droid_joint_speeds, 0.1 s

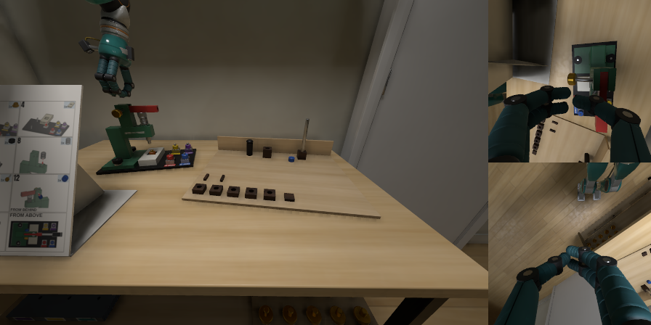R joints 98 91 -54 126 118 -101 -28, 332 -272 336, 0 1 -100, 0 100 1, 0, tips 0 -7 145, 12 3 146, -12 3 146. L joints 115 95 -124 61 -64 93 22, 367 643 231, -23 -3 -97, 72 66 -19, 3, tips 0 13 130, 12 -7 131, -12 -9 130. Torso joints 468. Base. Head 37 26. Camera 181 55 268, 72 54 -44, 60 -80 0

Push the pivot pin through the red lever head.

[0.00, 0.00, 0.00, 0.00, 0.00, 0.00, 0.00, 1.00, 0.000, 0.000, 0.000, 0.000, 0.000, 0.000, 0.000, 0.000, 0.000, 0.24, 0.30, 0.05, 0.47, -0.26, -0.13, 1.55, 1.00, 0.000, -0.021, 0.000, 0.000, 0.000, 0.000, 0.000, 0.012, 0.000, 0.000, 0.000, 0.000, 0.00, 0.00, 0.00]
